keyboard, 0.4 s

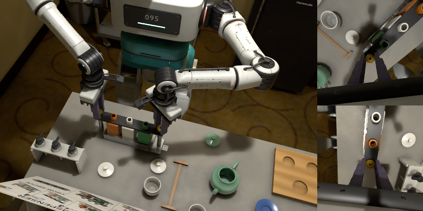R -165 976 676, 0 100 0, -30 0 -96, 26. L 57 974 614, 0 100 0, -62 0 79, 25. Base. Camera 1110, 4 81 59, 100 -5 0

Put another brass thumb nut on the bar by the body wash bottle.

R> z15 L> d1 s1 z13
